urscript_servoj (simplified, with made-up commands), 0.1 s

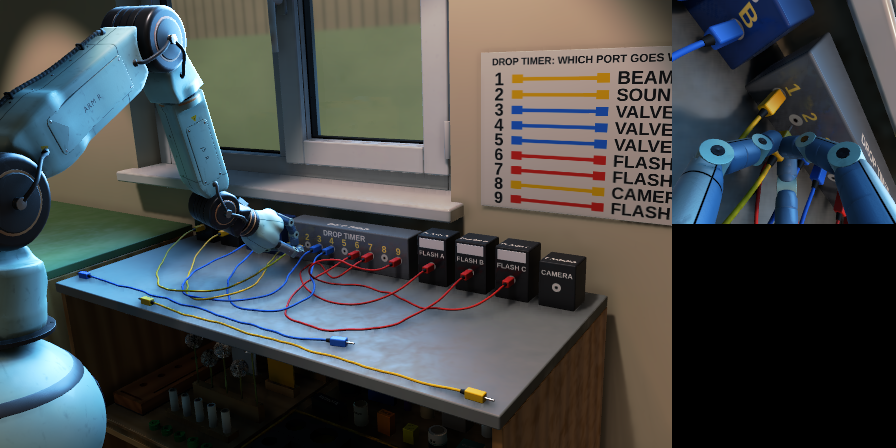R joints -13 46 104 21 -39 50, 648 112 52, 84 -1 -54, 25 -88 41, 3, tips 0 -10 146, 3 2 142, -11 10 147. Torso joints 236. Base. Camera -403 -844 484, 76 60 -27, 61 -79 -6
servoj([-0.2329, 0.8093, 1.8211, 0.3670, -0.6833, 0.8698])
rq_move(250)
set_thumb([0.000, -0.010, 0.146])
set_index([0.003, 0.002, 0.142])
set_middle([-0.011, 0.010, 0.147])
set_torso([0.236])
set_base([0.000, 0.000, 0.0000])

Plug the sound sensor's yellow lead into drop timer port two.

servoj([-0.2364, 0.8143, 1.8176, 0.3794, -0.6951, 0.8671])
rq_move(251)
set_thumb([0.000, 0.006, 0.136])
set_index([-0.009, -0.005, 0.133])
set_middle([0.010, -0.005, 0.132])
set_base([0.000, 0.000, -0.0005])
